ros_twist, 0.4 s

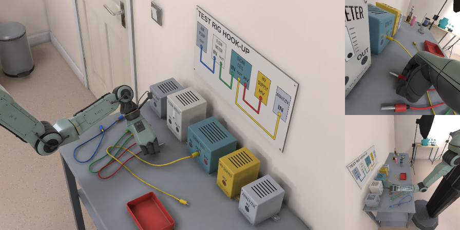R 641 -114 4, 25 -7 -97, -24 -97 0, 1, tips 23 40 128, 25 68 129, 8 52 88, -13 48 78. Base. Camera -99 -1202 1366, 45 59 -67, 80 -60 1

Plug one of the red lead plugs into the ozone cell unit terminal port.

twist: {linear: {x: 0.000, y: -0.048, z: 0.134}, angular: {x: 0.05, y: -0.01, z: 0.00}}
gripper: {position: 0.000}
thumb: {thumb_x: -0.003, thumb_y: -0.010, thumb_z: 0.011}
index: {index_x: -0.005, index_y: 0.012, index_z: 0.014}
middle: {middle_x: 0.000, middle_y: 0.001, middle_z: -0.009}
ring: {ring_x: 0.000, ring_y: 0.000, ring_z: -0.006}
cmd_vel: {linear: {x: 0.000, y: 0.000}, angular: {z: 0.000}}
